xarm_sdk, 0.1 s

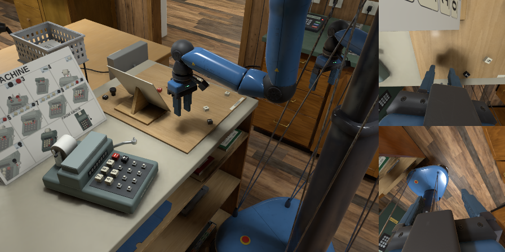R 210 -215 945, 0 0 -100, 0 -100 0, 94. L 303 368 938, -2 0 -100, 24 -97 -1, 34. Base. Camera -570 818 1636, 69 -38 -62, -46 -89 3
right.set_servo_cartesian([209.8, -215.0, 944.5, 179.9, 0.1, 0.1])
right.set_gripper_position(850)
left.set_servo_cartesian([302.7, 368.2, 937.6, -179.6, 1.0, 13.9])
left.set_gripper_position(311)
base.move(0.0, 0.0, 0.0)

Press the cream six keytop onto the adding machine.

right.set_servo_cartesian([210.1, -214.5, 944.4, 179.9, 0.0, 0.1])
left.set_servo_cartesian([331.2, 308.1, 925.1, -180.2, 0.5, 8.2])
base.move(0.0, -0.1, 0.0)
